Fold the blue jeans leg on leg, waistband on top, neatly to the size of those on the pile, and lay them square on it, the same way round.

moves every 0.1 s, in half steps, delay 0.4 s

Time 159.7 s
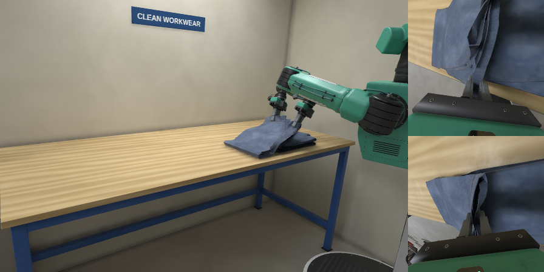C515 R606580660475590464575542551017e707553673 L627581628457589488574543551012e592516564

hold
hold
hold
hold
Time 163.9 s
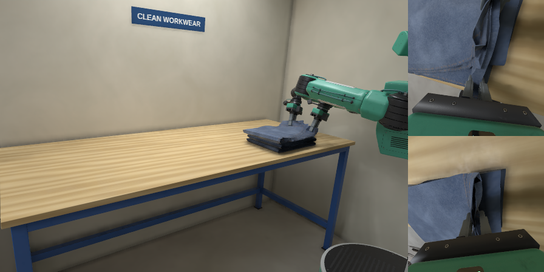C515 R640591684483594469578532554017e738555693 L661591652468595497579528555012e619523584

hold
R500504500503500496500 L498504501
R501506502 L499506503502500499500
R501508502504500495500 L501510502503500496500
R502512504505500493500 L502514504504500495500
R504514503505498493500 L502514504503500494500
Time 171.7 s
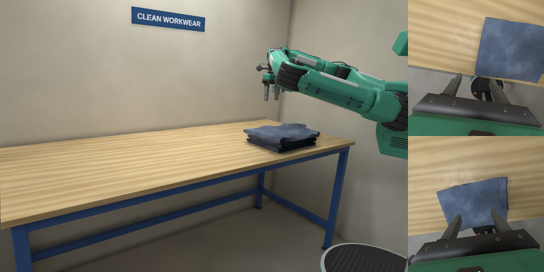C515 R610538670500600500582500558070e698509674 L586544611500600501582499557066e579510521

hold
L499504503
hold
hold
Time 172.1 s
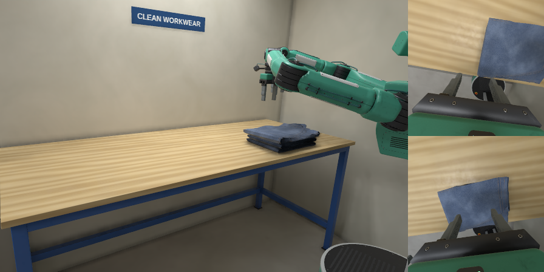C515 R609538669500600500582500557070e696508673 L583543610500600500582499557066e579510520

hold
R497504504
L497502504
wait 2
L499504503
hold
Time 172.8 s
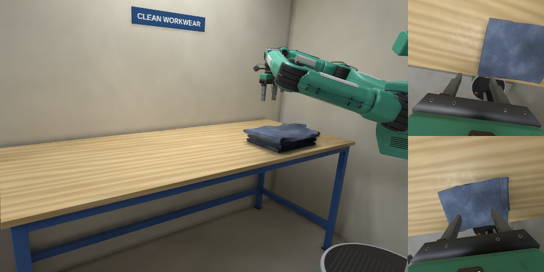C515 R609538670500600500582500557070e696508673 L583544610500600500582499557066e579510520

hold
hold
hold
hold
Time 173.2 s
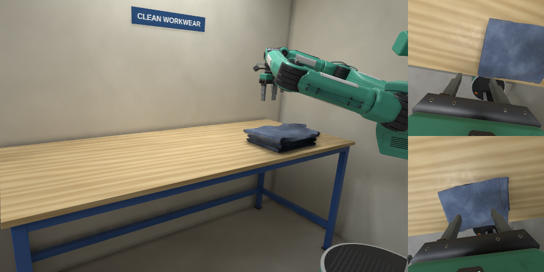C515 R609538670500600500582500558070e696508672 L583544610500600500582499557066e579510520

hold
hold
hold
hold
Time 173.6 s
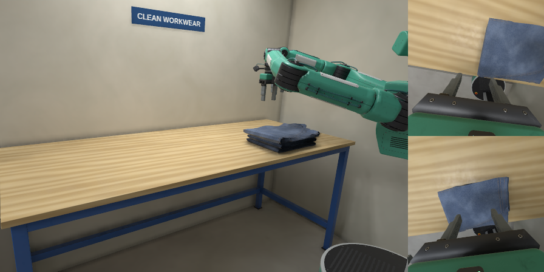C515 R609538670500600500582500558070e696508672 L583544610500600500582499557066e579510520

done
